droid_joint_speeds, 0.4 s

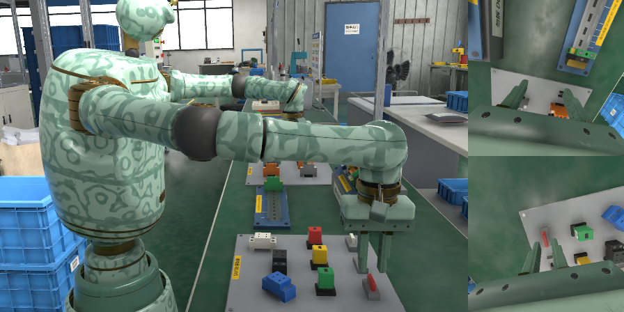R joints 99 42 -95 50 -118 101 67, 632 -419 57, -1 0 -100, -100 1 1, 21. L joints 98 35 -88 95 122 -110 5, 535 162 84, 0 0 -100, -100 1 0, 70. Torso joints 243. Base. Camera 445 -1066 427, -7 96 -26, 100 7 -3

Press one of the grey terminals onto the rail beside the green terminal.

[0.00, 0.00, 0.00, 0.00, 0.00, 0.00, 0.00, 0.81, -0.13, 0.10, 0.14, -0.53, -0.10, 0.00, -0.64, 0.37, 0.000, 0.000, 0.000, 0.000]
